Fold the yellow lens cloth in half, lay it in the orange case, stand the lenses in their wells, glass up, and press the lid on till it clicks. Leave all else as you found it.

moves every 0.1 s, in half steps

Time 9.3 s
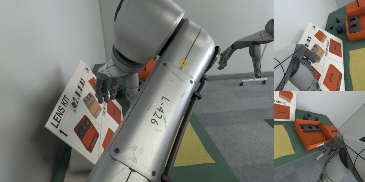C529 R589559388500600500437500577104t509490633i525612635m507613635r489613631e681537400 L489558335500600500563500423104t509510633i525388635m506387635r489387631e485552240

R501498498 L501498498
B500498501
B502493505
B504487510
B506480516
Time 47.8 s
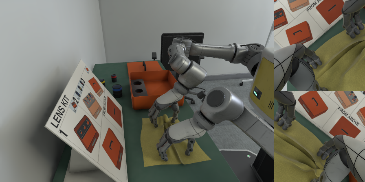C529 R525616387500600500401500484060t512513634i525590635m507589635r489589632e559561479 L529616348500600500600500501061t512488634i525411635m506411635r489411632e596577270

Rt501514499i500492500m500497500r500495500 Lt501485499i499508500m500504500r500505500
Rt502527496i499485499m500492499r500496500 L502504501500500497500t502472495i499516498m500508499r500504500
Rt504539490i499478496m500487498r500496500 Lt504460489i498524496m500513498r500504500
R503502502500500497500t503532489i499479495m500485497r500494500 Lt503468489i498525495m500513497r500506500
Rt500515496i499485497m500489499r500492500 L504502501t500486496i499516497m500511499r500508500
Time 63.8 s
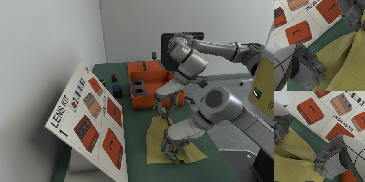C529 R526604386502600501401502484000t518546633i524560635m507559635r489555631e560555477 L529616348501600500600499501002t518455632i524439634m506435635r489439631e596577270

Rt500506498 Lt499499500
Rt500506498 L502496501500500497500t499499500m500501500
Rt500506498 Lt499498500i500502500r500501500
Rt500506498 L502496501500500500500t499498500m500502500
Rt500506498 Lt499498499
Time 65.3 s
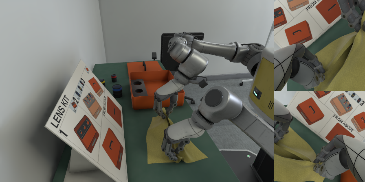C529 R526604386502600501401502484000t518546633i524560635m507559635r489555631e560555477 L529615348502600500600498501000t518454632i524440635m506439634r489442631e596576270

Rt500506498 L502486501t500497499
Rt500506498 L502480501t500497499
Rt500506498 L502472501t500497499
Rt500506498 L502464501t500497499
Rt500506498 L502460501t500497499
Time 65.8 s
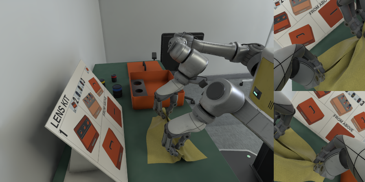C529 R526604386502600501401502484000t518546633i524560635m507559635r489555631e560555477 L529609348502600500600498501000t518454632i524440635m506439634r489443631e595574270

Rt500506498 L503464502t500497499
Rt500506498 L503474502t500497499
Rt500506498 Lt500497499
Rt500506498 Lt500497499
Rt500506498 L502498501t500497499
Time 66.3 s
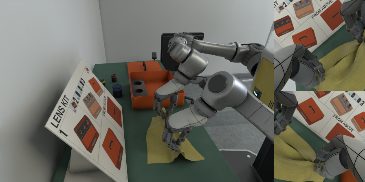C529 R526604386502600501401502484000t518546633i524560635m507559635r489555631e560555477 L529605348502600500600498501000t518454632i524440635m506439634r489443631e595571270

Rt500506498 Lt500497499
Rt500506498 Lt500497499
Rt500506498 Lt500497499
Rt500506498 Lt500497499
Rt500506498 Lt500497499
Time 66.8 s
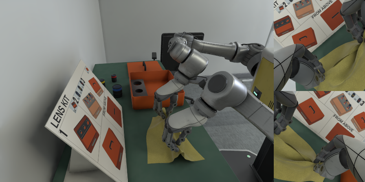C529 R526604386502600501401502484000t518546633i524560635m507559635r489555631e560555477 L529605348502600500600498501000t518454632i524440635m506439634r489443631e595571270

Rt500506498 Lt500497499
Rt500506498 Lt500497499
Rt500506498 Lt500497499
Rt500506498 Lt500497499
Rt500506498 Lt500497499
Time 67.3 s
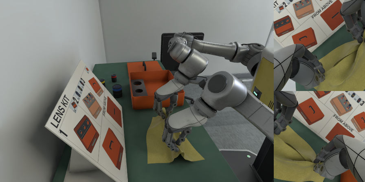C529 R526604386502600501401502484000t518546633i524560635m507559635r489555631e560555477 L529605348502600500600498501000t518454632i524440635m506439634r489443631e595571270

Rt500506498 Lt500497499
Rt500506498 Lt500497499
Rt500506498 Lt500497499
Rt500506498 Lt500497499
Rt500506498 Lt500497499
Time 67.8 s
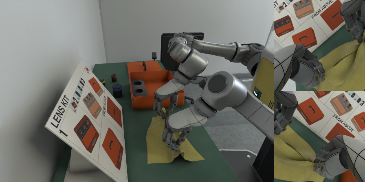C529 R526604386502600501401502484000t518546633i524560635m507559635r489555631e560555477 L529605348502600500600498501000t518454632i524440635m506439634r489443631e595571270

Rt500506498 Lt500497499
Rt500506498 Lt500497499
Rt500506498 Lt500497499
Rt500506498 Lt500497499
Rt500506498 Lt500497499
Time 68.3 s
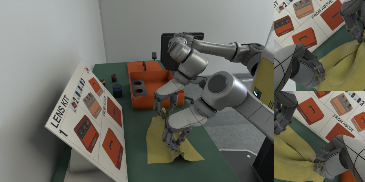C529 R526604386502600501401502484000t518546633i524560635m507559635r489555631e560555477 L529605348502600500600498501000t518454632i524440635m506439634r489443631e595571270

Rt500506498 Lt500497499i500503499
Rt500506498 Lt500497499
Rt500506498 Lt500497499
Rt500506498 Lt500497499
Rt500506498 Lt500497499
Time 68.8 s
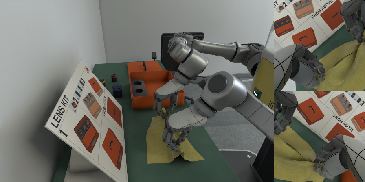C529 R526604386502600501401502484000t518546633i524560635m507559635r489555631e560555477 L529605348502600500600498501000t518454632i525440634m506439634r489443631e595571270

Rt500506498 Lt500497499
Rt500506498 Lt500497499
Rt500506498 Lt500497499
Rt500506498 Lt500497499
Rt500506498 Lt500497499
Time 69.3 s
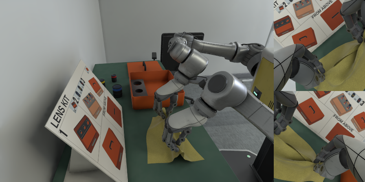C529 R526604386502600501401502484000t518546633i524560635m507559635r489555631e560555477 L529605348502600500600498501000t518454632i525440634m506439634r489443631e595571270

Rt500506498 Lt500497499
Rt500506498 Lt500497499
Rt500506498 Lt500496499
Rt500506498 Lt500496499
Rt500506498 Lt500496499
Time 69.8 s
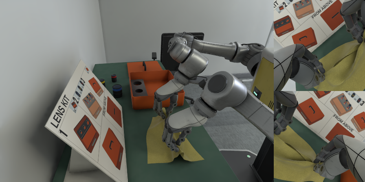C529 R526604386502600501401502484000t518546633i524560635m507559635r489555631e560555477 L529605348502600500600498501000t518454633i525440635m506439634r489443631e595571270

Rt500506498 Lt500496499m500501500
Rt500506498 Lt500496499i499504499
Rt500506498 Lt500496499
Rt500506498 Lt500496499r500501500
Rt500506498 Lt500496499m500501500
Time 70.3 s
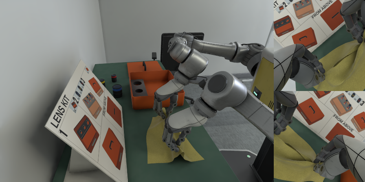C529 R526604386502600501401502484000t518546633i524560635m507559635r489555631e560555477 L529605348502600500600498501000t518454633i524440635m506440634r489443631e595571270

Rt500506498 Li500505499
Rt500506498 Lt500495499r500501500
Rt500506498 Lt500495498
Rt500506498 Lt500494498i499505498m500501500r500501500
Rt500506498 Lt500494498i499506498r500501500
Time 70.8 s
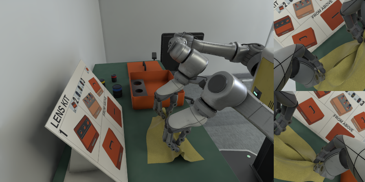C529 R526604386502600501401502484000t518546633i524560635m507559635r489555631e560555477 L529605348502600500600498501000t518454633i525440635m506441635r489445631e595571270

Rt500506498 Lt500494498
Rt500506498 Lt500494498
Rt500506498 Lt500494498
Rt500506498 Lt500494498m500501500
Rt500506498 Lt500494498
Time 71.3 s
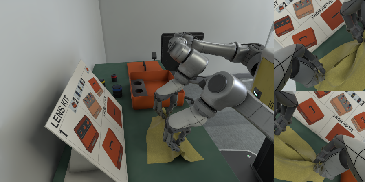C529 R526604386502600501401502484000t518546633i524560635m507559635r489555631e560555477 L529605348502600500600498501000t518453633i526440635m506442635r489445631e595571270

Rt500506498 Lt500494498r500501500
Rt500506498 Lt500494498
R509498502t500506498 Lt500494498
R519496502t500506498 Lt500494498
R530494504t500506498 L502498501t500494498
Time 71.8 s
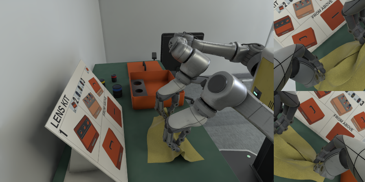C529 R528604386502600501401502484000t518546633i524560635m507559635r489555631e560554477 L529605348502600500600498501000t518453633i526440635m506442635r489446631e595571270

R542494502t500506498 Lt500494498
R544496502t500506498 L502500501t500494498
R542500502t500506498 Lt500494498
R529508502t500506498 L502500501t500494498
R512520502t500506498 L503502502t500494498
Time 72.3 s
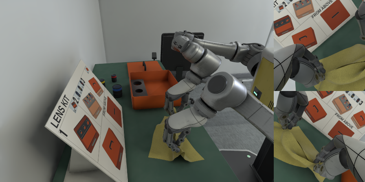C529 R537605386502600500401502484000t518546633i524560635m507559635r489555631e561553478 L529605348502600500600498501000t518453633i526440635m506442635r489446631e595571270

R499528502t500506498 Lt500494498
R494532501t500506498 L502502501t500494498
R494528501t500506498 L502502501t500494498
R497522500t500506498 Lt500494498
R499512502t500503499i500497499m499499500r500502500 L503500502t500494498
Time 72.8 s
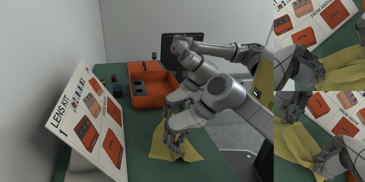C529 R535613386502600501401503484000t518546633i524560635m507559635r489555631e560557477 L529606348502600500600498501000t518453633i526440635m506442635r489446631e595572270

Rt499495500i500503499m500505500r500509501 Lt500494498
Rt498487501i500509500m500511500r500511500 Lt500494498
Rt497485501i500511500m500512500r500514500 Lt500494498
Rt498488501 Lt500494498
Rr500506500 Lt500494498
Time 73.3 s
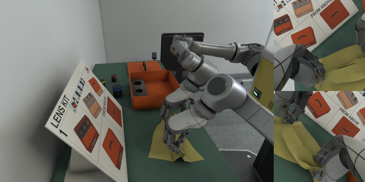C529 R535613386502600501401502484025t515531634i525571635m506572635r489571631e560558477 L529606348502600500600498501000t518453633i526440635m506442635r489446631e595572270

Lt500494498
Rr500501500 Lt500494498
Lt500494498
Lt500494498
R502496501 Lt500494498
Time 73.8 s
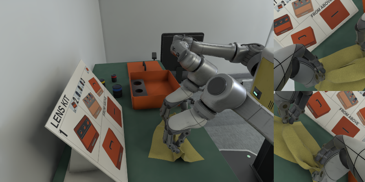C529 R535613386502600501401502484026t515529634i525571635m506572635r489572631e560558477 L529606348502600500600498501000t518453633i526440635m506442635r489446631e595572270

R502494501 Lt500494498
R502494501 Lt500494498
R502494501i500501500r500501500 Lt500494498
R503492502t500499499i500502500m500501500r500502500 L502496501t500494498
R502488504t500500499i500501500r500501500 L502494501t500494498
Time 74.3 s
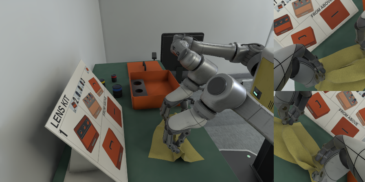C529 R535611386502600501401502484027t515529634i525573635m506572635r489573632e560557477 L529606348502600500600498501000t518453633i526440635m506442635r489446631e595572270

R500484503t499497500i500503500m500504500r500503500 L502490501t500494498
R502480501t500498500i500501500m500502500r500501500 L502488501t500494498
R503478502t499495500i500504500m500504500r500504500 L502486501t500494498
R503476502t500499500i500501500m500501500r500501500 L503486502t500494498
R499478502t499496500i500504500m500504500r500504500 L503486502t500494498
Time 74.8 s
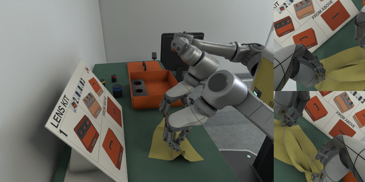C529 R535606386502600501401502484035t514525634i525576635m506576635r489577632e560554478 L529603348502600500600498501000t518453633i526440635m506442635r489446631e595570270

R496480502t500499500i500502500m500502500r500502500 L502488501t500494498
R489484501t499496500i500504500m500504500r500504500 L502488501t500494498
R483488499t500498500m500502500r500502500 L502490501t500494498
R477492500t499496500i500504500m500503500r500504500 L500490503t500494498
R474492500t500499500i500502500r500502500 L500490503t500494498
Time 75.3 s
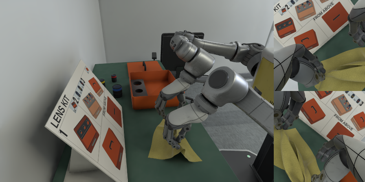C529 R530603386503600501401503484044t514521634i525581635m506581635r489582632e561553477 L529601348502600500600498501000t518453633i526440635m506442635r489446631e595569271

R477494500t499496500i500503500m500503500r500503500 L503490502t500494498
R483494499t499494500i500505500m500505500r500505500 Lt500494498
R490496500m500505500 L503496502t500494498
Lt500494498
Lt500494498
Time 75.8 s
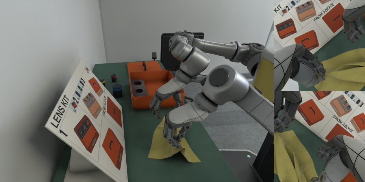C529 R527603385502600501401503484055t513515634i525586635m507587635r489587632e560553477 L529600348502600500600498501000t518453633i526440635m506442635r489446631e595569271

Lt500494498
R502498501 Lt500494498
Rm500499500 Lt500494498
R506498502500502500500 L502494501500502500500t500494498
R512496504499506502500t500501500r500499500 L503488502500506500500t500494498
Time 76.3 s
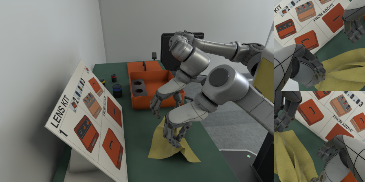C529 R527603386502600501401502485055t513515634i525586635m507586635r489587632e560553476 L529600348502600500600498500000t518453633i526440635m506442635r489446631e595569271

R520496503499512502500t500503500i500499500 L506480502500510500500t500494498
R529496505499516502500t500508500i500497500m500499500r500498500e499502489 L508474503500514500500t500494498
R533498506500518503500t500501500i500500501m500499500 L508472503500518500500t500494498
R533498506500518503500t500504500i500497500m500498500 L506472505500518500500t500494498
R527496504500516503500t500498500i500499500 L506474505500516500500t500494498
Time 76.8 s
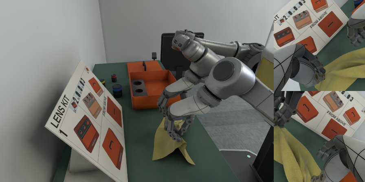C529 R534602386500600499400500500049t513519634i525584636m507585635r489585632e561551475 L530594349503600499599497486000t518453633i526440635m506442635r489446631e597566270

R523498503500514500500 L505478504502512501500t500494498
R516498502 L503486502502508501500t500494498
Lt500494498
R503498502502500501500 Lt500494498
R500498503 Lt500494498
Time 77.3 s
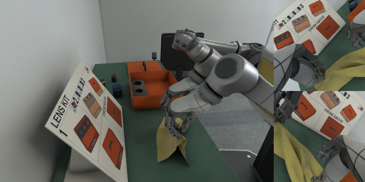C529 R537602387500600500400500505050t513518634i525583635m507584635r489585632e561550473 L530592349502600500598498481000t518453633i526440635m506442635r489446631e598564269

Lt500494498
Rr500499500 Lt500494498
R504500501500502500500t500502500i500499500r500498500 L503498502500502500500t500494498
R507500498498504499500t500506500i500496500m500498500r500496500 L503498502500504500500t500494498
R508502493498508499500t500503500i500497500m500497500 L502496501500508500500t500494498
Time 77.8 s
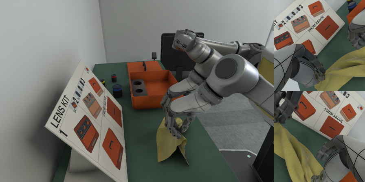C529 R537602386500600499400500507045t514521634i525581635m506583635r489582632e561550472 L531592349502600500598498479000t518453633i526440635m506442635r489446631e598564269

R509504492500510500500t500502500m500499500r500495500 L502496501498512499500t500494498
R512506489500512500500t500506499i500496500m500497500 L502498501498514499500t500494498
R512506489501512498500t500502500i500497500r500497500 L503496502500514500500t500494498
R512504489501512498500t501503500i500495500m500495500r500496500 L503496502502514501500t500494498
R513504487500512500500t500502500i500496500m500495500e502494471 L502498501499514502500t500494498
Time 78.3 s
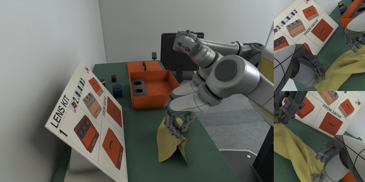C529 R539604383501600500402501518036t514525634i525576635m506578635r489576632e561550466 L530591349502600499594498467000t518453633i526440635m506442635r489446631e600564268

R512506489500512500500t500503500i500495500m500495500r500495500e505484471 L502498501500514500500t500494498
R510508490498512499500t500503500i500496500m500495500e506484474 L503496502500512500500t500494498
R509512492498510499500t500503500m500496500r500497500 L502496501500510500500t500494498
R508518493t500499500i500499500m500501500 L502498501500506500500t500494498
R505524497500502500500t500504499i500497499m500499499 Lt500494498
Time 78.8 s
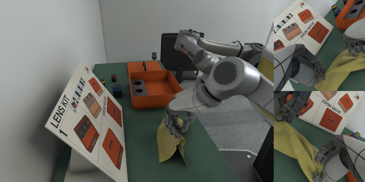C529 R541608380502600499403502526028t515528634i525572635m506573635r489572632e561548460 L530591349502600499591497459000t518453634i526440635m506442635r489446631e601564268

R504528498t500500501i500499500m500498500 Lt500494498
R503526500t500499500m500500501r500499500 Lt500494498
R503518500t500503500i500498500m500499500r500495500 Lt500494498
R502510501t501510498i500494499m500498499r500494500 Lt500494498
Rt501510498m500497499 Lt500494498
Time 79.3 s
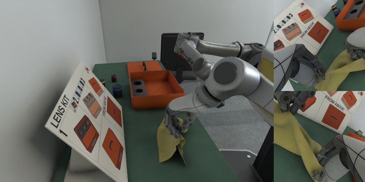C529 R541614380502600499403502526018t516534633i525567635m506571635r489567632e561551459 L530591349502600499591498459000t518453634i526440635m506442635r489446631e601564268

Rt500507498 Lt500494498
Rt499501500m500498500r500498500 L503498502500502500500t500494498
Rt499498501 Lt500494498
Rt499497501i500501500 Lt500494498
Rt499497501i500501501r500498500 Lt500494498
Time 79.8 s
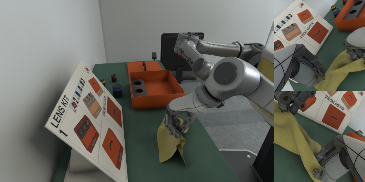C529 R541614380502600499403502526015t516536633i525565634m506568634r489564632e561552459 L531591349502600499591498458000t518453634i526440635m506442635r489446631e601564268

Rm500500501 Lt500494498
Rt499498501 Lt500494498
Rr500499500 Lt500494498
Rt500504499i500497499m500498499r500499500 Lt500494498
R502500501t501509498i499495499m500497499 Lt500494498
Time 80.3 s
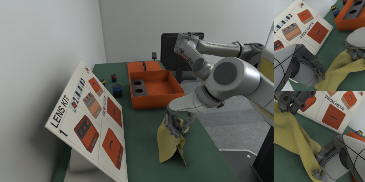C529 R541614380502600499403502526017t516534634i525565635m506568635r489562632e561552459 L531591349502600499591497458000t518453634i526440635m506442635r489446631e601564268

R502502501t501508498m500497499r500499500 Lt500494498
Rt500505499 Lt500494498
Rt500503499i500498499m500498500r500498500 Lt500494498
Rt499502499i500498499 Lt500494498
Rt499502500 Lt500494498
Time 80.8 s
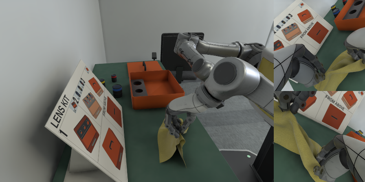C529 R541614380502600499403502526004t517542632i524560634m506564634r489560632e561552459 L531591349502600499591497458000t518453634i526440635m506442635r489446631e601564268

Rt499501500i500499500m500499500 Lt500494498
Rt499501500 Lt500494498
Rt499502499i500498500m500499500r500499500 Lt500494498
Rt499502500m500499500 Lt500494498
Rt499502500 Lt500494498
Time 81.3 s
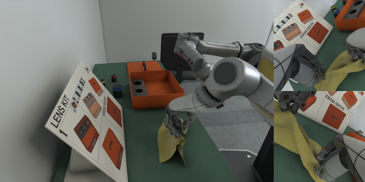C529 R541614380502600499403502526002t517543632i524559634m506563634r489559632e561552459 L531591349502600499591497458000t518453634i526440635m506442635r489446631e601564268

Rt499502500m500499500r500499500 Lt500494498
Rt500503499i500498500m500498500r500498500 Lt500494498
Rt500503499i500497500 Lt500494498
R503494502t500503499 L502496501t500494498
R502490504500498500500t500503499m500498499r500499500 L502494501499498502500t500494498
